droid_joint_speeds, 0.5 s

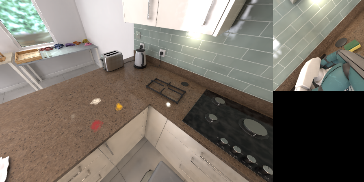R joints 47 42 -33 66 99 82 -5, 467 -403 262, 71 69 -14, 65 -72 -24, 47, tips 12 8 104, 17 64 105, 4 71 105. Torso joints 552. Base. Head 43 43. Camera 0 214 620, 54 50 -68, 68 -73 0

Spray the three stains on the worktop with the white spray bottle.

[0.00, 0.00, 0.00, 0.00, 0.00, 0.00, 0.00, 0.60, 0.000, 0.000, 0.000, 0.000, 0.000, 0.000, 0.000, 0.000, 0.000, 0.000, 0.005, 0.014, -0.005, 0.00, 0.00]
